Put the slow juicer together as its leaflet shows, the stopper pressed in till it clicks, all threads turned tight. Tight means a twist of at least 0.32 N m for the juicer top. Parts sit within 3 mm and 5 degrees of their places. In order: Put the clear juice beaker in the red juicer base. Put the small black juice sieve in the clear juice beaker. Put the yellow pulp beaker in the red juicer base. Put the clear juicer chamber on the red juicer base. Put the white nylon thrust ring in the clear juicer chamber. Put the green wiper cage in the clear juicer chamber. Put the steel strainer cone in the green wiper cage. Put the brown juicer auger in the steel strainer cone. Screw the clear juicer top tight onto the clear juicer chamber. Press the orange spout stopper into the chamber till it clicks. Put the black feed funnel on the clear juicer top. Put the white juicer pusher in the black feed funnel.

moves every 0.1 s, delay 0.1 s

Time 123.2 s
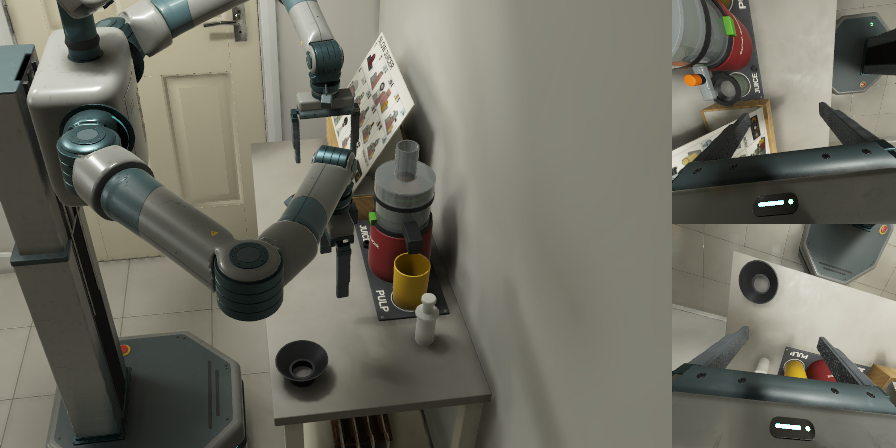C539 R496763526500600500468500595128e461692448 L493753626500600500402500481128e458662700

R470539458500474500500
R470540458500474500500e460508468
R471540458500475500500
R474540462500477500500
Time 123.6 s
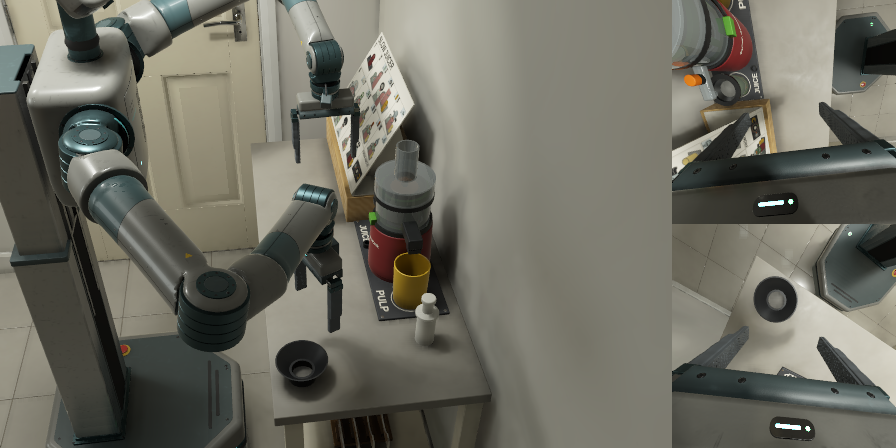C539 R487776513500600500444500583128e448695438 L493753626500600500402500481128e458662700

R477539467500480500500
R483534477500485500500
R489527486
R494518494
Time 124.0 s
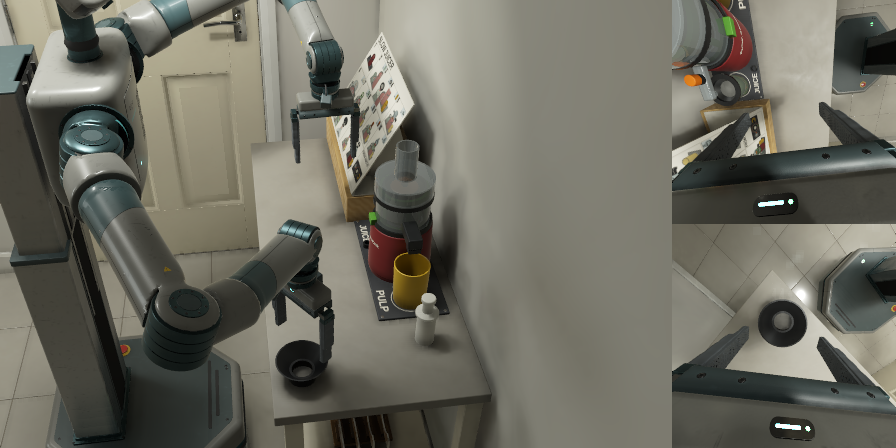C539 R481788504500600501430500571128e440698432 L493753626500600500402500481128e458662700

R497512498
hold
hold
hold
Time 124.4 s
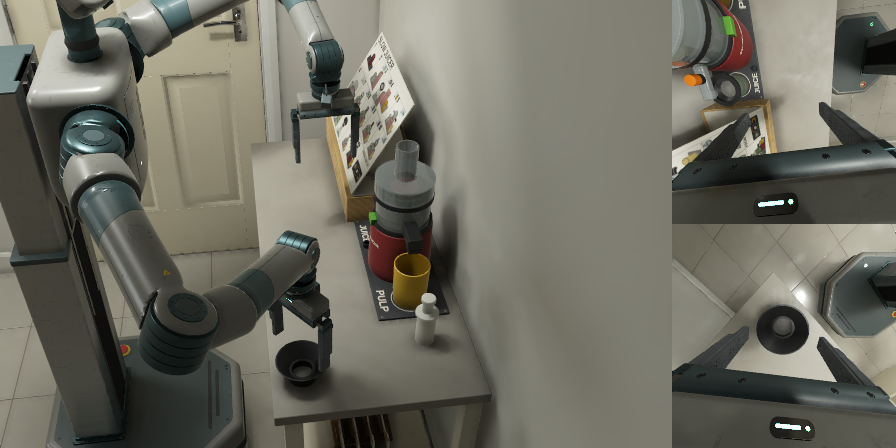C539 R480791503500600500429500570128e440699432 L493753626500600500402500481128e458662700

hold
hold
R499499501
R499499502
R500499503 L499499502
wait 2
